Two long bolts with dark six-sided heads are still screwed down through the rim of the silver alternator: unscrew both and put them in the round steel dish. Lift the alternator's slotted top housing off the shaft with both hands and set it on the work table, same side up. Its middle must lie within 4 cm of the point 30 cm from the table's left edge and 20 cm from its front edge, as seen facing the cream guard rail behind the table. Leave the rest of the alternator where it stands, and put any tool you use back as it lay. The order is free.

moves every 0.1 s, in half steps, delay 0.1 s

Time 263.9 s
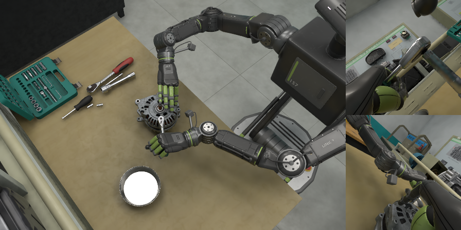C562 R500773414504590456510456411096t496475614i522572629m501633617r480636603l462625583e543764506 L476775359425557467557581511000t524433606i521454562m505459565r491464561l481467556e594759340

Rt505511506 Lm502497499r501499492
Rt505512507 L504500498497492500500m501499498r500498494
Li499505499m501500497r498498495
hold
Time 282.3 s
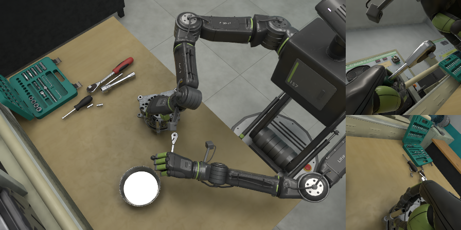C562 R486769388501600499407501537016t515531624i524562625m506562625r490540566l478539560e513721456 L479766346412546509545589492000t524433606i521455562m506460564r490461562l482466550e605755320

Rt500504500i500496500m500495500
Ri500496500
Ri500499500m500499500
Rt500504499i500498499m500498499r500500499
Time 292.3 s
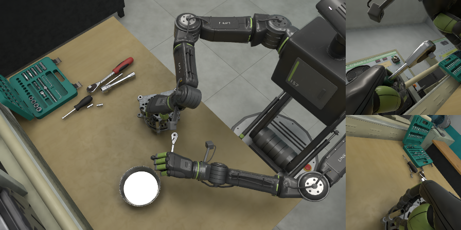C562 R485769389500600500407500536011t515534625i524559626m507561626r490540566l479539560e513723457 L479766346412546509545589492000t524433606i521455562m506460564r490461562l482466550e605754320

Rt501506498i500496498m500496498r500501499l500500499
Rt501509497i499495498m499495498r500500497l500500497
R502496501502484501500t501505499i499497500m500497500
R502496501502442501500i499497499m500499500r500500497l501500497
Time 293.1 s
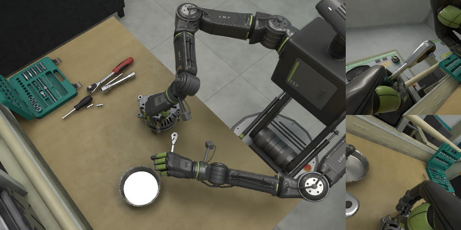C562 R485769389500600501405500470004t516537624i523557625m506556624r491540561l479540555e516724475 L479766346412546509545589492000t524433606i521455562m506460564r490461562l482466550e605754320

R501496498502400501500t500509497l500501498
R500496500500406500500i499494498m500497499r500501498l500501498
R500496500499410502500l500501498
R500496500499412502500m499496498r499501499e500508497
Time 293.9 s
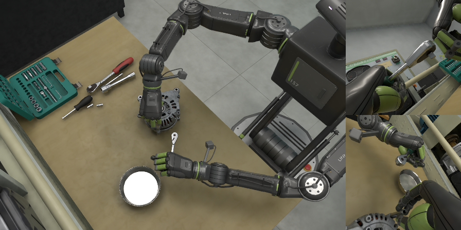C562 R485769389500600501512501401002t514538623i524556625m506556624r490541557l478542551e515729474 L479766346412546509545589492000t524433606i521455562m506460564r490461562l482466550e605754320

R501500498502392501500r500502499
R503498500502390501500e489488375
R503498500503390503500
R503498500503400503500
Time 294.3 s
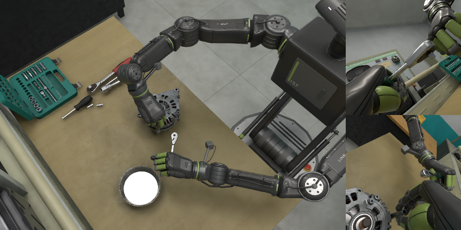C562 R484769389500600499580499440002t514538623i524555625m506556624r490543556l478542551e513728450 L479766346412546509545589492000t524433606i521455562m506460564r490461562l482466550e605754320

R506496499504440501500
R506496502503478503500
hold
R502498504502500501500t503504499i499497499m500498499
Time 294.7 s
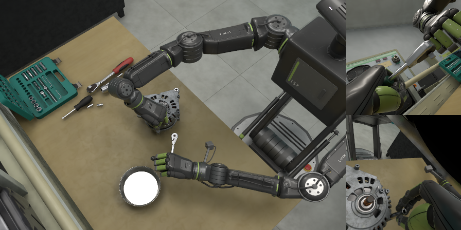C562 R484769389500600499596500473002t514538623i523555625m506556624r490543556l478542551e514727440 L479766345412546509545589492000t524433606i521455562m506460564r490461562l482466550e605754320

hold
hold
Rt501505499
hold
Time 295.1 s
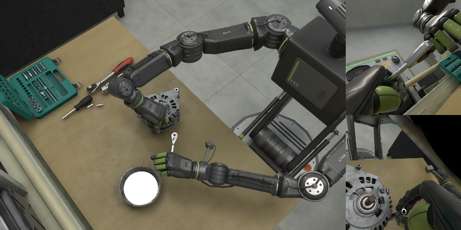C562 R484769389500600500596500473003t515538624i523556625m506556623r490543556l478542551e515726439 L479766346412546509545589492000t524433606i521455562m506460564r490461562l482466550e605754320

hold
Rt500502499i500498499m500499500
Rt500499500i500501500m500501500
Rt500497500i500503500m500502500
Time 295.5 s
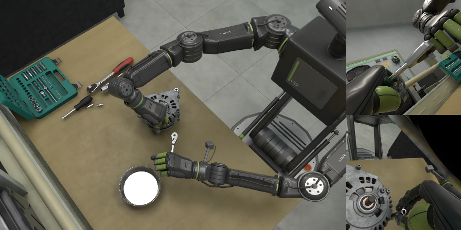C562 R484769389500600500596500473004t515537624i524556625m506556624r490543556l478542551e515726439 L479766346412546509545589492000t524433606i521455562m506460564r490461562l482466550e605754320

Rt500496500i500505500m500505500
Rt500494500i500507500m500507501r500498502l500499502
Rr500497504l500499503
Rr500498506l501498506
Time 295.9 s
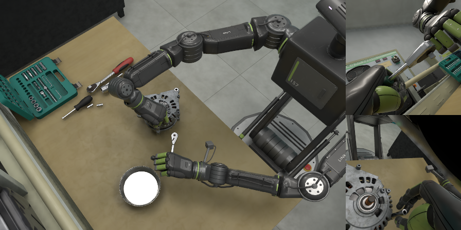C562 R484769389500600500596500473015t515532624i523562625m506562624r490542557l478541552e515726439 L479766346412546509545589492000t524433606i521455562m506460564r490461562l482466550e605754320

Rm501501501l500499504
R503496500500528500500t500499500m501501501l500500503
R503496500499572502500r500500502l500500502e487512592
R503496503497600500500r500500502
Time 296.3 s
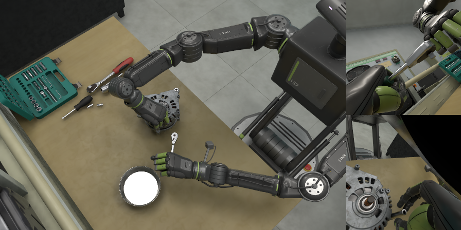C562 R484769388500600500591501459019t515530624i523564625m506564625r490541562l478540557e513728448 L479766345412546509545589492000t524433606i521455562m506460564r490461562l482466550e605754320

R505496504496610499500r500500502
R504494501496610499500r500500502l501500501e510504617
R506494499496606499500r500500502
R507494498496600499500
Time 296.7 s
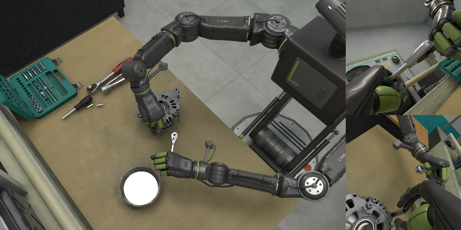C562 R484769389499600501535501406019t515530624i523564625m507564625r490540565l478540558e515729473 L479766346412546509545589492000t524433606i521455562m506460564r490461562l482466550e605754320

R507494498496594499500l500499501
R507494498496588499500
R506496499496586499500e509480523
R506496499496586499500
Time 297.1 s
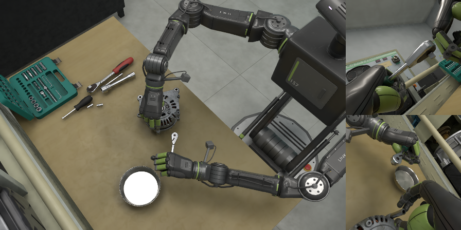C562 R485769389500600501467500405019t515530624i523564625m507564625r490540566l478539559e518726483 L479766346412546509545589492000t524433606i521455562m506460564r490461562l482466550e605754320

R506496499498590499500e494502485
R504498498498596499500
R503500497498604499500
R503496497498608499500
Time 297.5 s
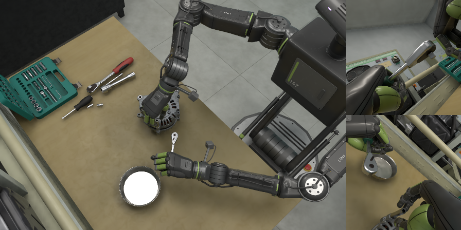C562 R485769389500600500415500448019t515530624i523564625m507564625r490540566l478539559e516726477 L479766346412546509545589492000t524433606i521455562m506460564r490461562l482466550e605755320

R503498497500610497500e482484408
R503498500500610497500
R503498500501590498500
R504498501503546500500
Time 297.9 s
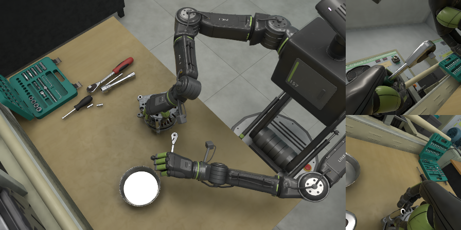C562 R485769389500600499403500524019t515530624i523564625m507564625r490540566l478539559e513724458 L479766345412546509545589492000t524433606i521455562m506460564r490461562l482466550e605755320

R504498501503514500500
R503498503
R503498500500500500500
Rt500504500i500496500m500495500
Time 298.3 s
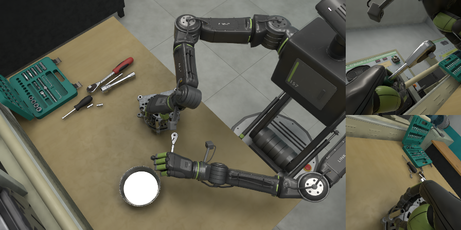C562 R485769389500600500407500536019t515530624i523564625m507564625r490540566l478539559e513724457 L479766346412546509545589492000t524433606i521455562m506460564r490461562l482466550e605755320

hold
Ri500495500m500494500
Rt500503500i500495500m500496500
Rt500503500
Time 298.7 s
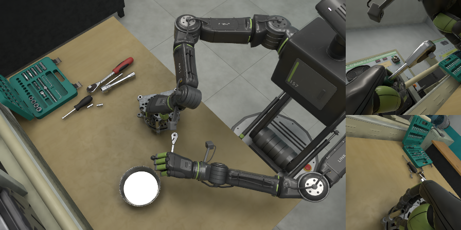C562 R485769389500600500407500536010t515533624i524560625m507558626r490540566l478539559e513724456 L479766346412546509545589492000t524433606i521455562m506460564r490461562l482466550e605755320

Rt500503501
Rt501502499i500498499m500498499
Rt501506498i499496499m499496498r500500498l501501498
R503498500500480500500t501503498i500498499m500497499r500500497
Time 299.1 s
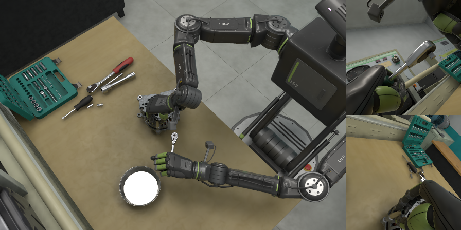C562 R485769389500600500407500536005t515536624i524557625m507556625r490540566l478539559e513724456 L479766346412546509545589492000t524433606i521455562m506460564r490461562l482466550e605755320

R503498500502438501500t500504499i500497499m500497499l501500497e503496559
R503496503502404501500t500504499r500500497l500500498
R505494504502392501500t500506498i499496499r500500497l500500498
R503496503502392501500t499507498m500498499r500500497l500500498
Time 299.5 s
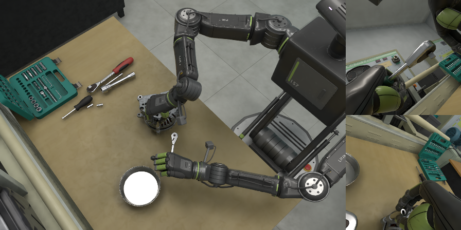C562 R485769389500600500401500487004t516536624i524556625m506554624r490540562l479540556e515724472 L479766346412546509545589492000t524433606i521455562m506460564r490461562l482466550e605754320

R503496500500396503500t499508497i498495498r500500497l501501498
R501496498499402502500t499509497i499494498m500497499l501501498
R501496498499408502500r500501497l500501498
R500496500499412502500m499496498l500500498e504502511 Le497498500
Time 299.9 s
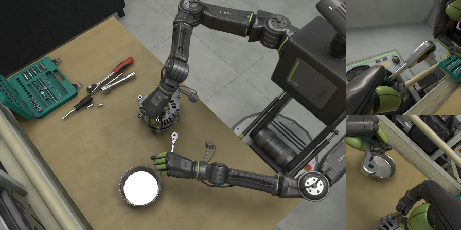C562 R485769389500600501437501423003t515537623i524555625m507555625r490540559l479541554e518727482 L479766346412546509545589492000t524433606i521455562m506460564r490461562l482466550e605754320

R499496502500414500500i499496499m499495498l500501498
R500496500502414501500
R500498500502410501500t502508498r500501499l500501499
R500498500502404501500
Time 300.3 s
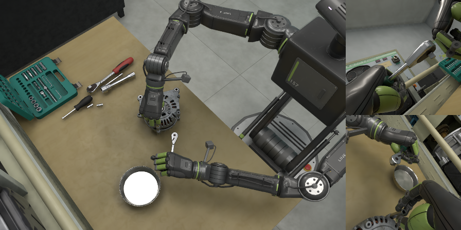C562 R485769389500600501496501400002t514537623i524555625m506554625r490541557l479542551e516728478 L479766346412546509545589492000t524433606i521455562m506460564r490461562l482466550e605754320

R500498500502398501500
R503498500502394501500t501507498m500497499r499501499
R503500500502392501500t500505498i499496498m500498499
R503500500503392503500t500504499i499497499
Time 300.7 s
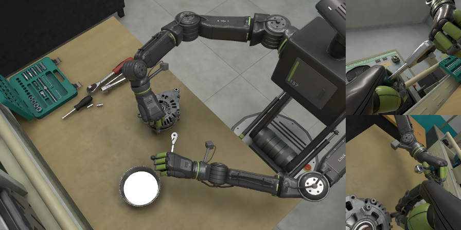C562 R484769389500600499566500425002t515537624i524555625m506554625r490542556l478542551e513730457 L479766346412546509545589492000t524433606i521455562m506460564r490461562l482466550e605754320

R503498500503402503500t500503499i499498499m500499499r500500501l500500501
R504496501504440501500t500505498i499497499
R504498501504478501500t500506498m500498499
Rt501507498i499496499m500496499r500501499
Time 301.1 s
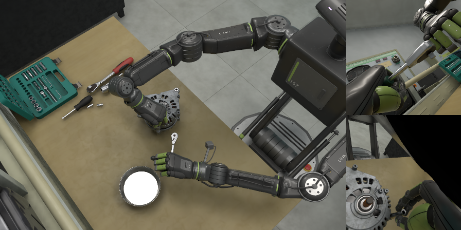C562 R484769388501600499596499472003t514537623i524555625m506555625r490542557l478542552e515727439 L479766345412546509545589492000t524433606i521455562m506460564r490461562l482466550e605754320

Rt502508498m500495498l500500499
Rt502505499i499498499m500497499
R503498500t501504499
R503500500m500498499r500500501l501500500
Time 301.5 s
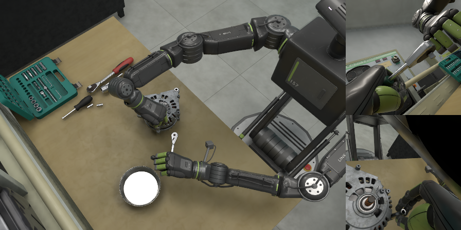C562 R484769389500600500596500473003t515537624i524555625m506554625r490543556l478542551e515727439 L479766346412546509545589492000t524433606i521455562m506460564r490461562l482466550e605754320

R503500500t500503499l501499501
Rt500504499
Rt500506498i499496499m500498499
Rt500508498m500497499r500500499
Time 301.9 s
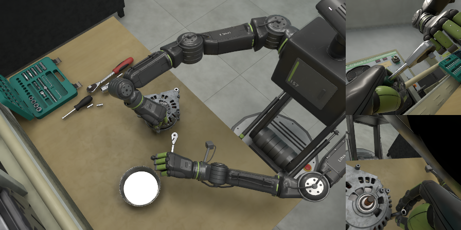C562 R484769389500600500596500472003t515536624i523556625m506554625r490543557l478541552e515727438 L479766346412546509545589492000t524433606i521455562m506460564r490461562l482466550e605754320

Rt500509497i499495498m500496498l500501499
Rt500508497
R502500501t500504499i500498499m500498499
Rt500499500i500501500m500501500r500500501l500499501
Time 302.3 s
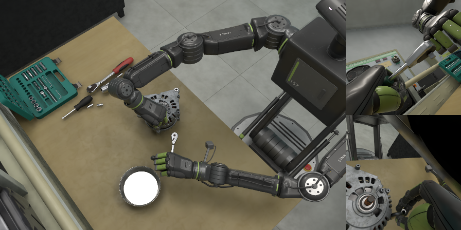C562 R484769388500600500596500472003t515537624i523555625m506554625r490543556l478542551e515727438 L479766346412546509545589492000t524433606i521455562m506460564r490461562l482466550e605754320

Rt500497500i500503500m500503500
Rt500495500i500504500m500505500
Rt500493500i500508500m500509500r500499502l501499502
Rt500496501r500498503l501499504
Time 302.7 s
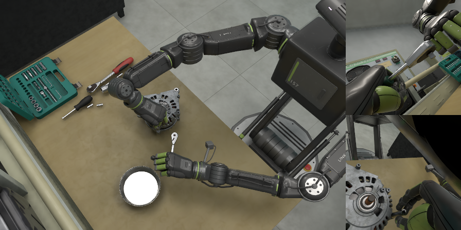C562 R483769389500600500596500472010t514533624i524559625m506558624r490543557l478541552e515727438 L479766346412546509545589492000t524433606i521455562m506460564r490461562l482466550e605754320

Rm500505501r500499503l501499503
R506496499499500502500i500501501r500497504
R504496501499528502500t501500500l500500502
R504496501498570499500r500499503e487512592
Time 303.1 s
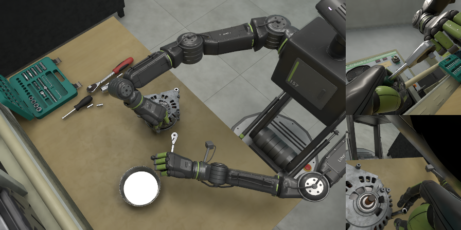C562 R484769388499600500596500470020t514530625i524565626m506565625r490540562l479540555e514728442 L479766346412546509545589492000t524433606i521455562m506460564r490461562l482466550e605754320

R503496503498600499500r500500502
R503494503497610500500t500499500l500500502
R504494501496608499500r500501502
R506494499496606499500e516494601
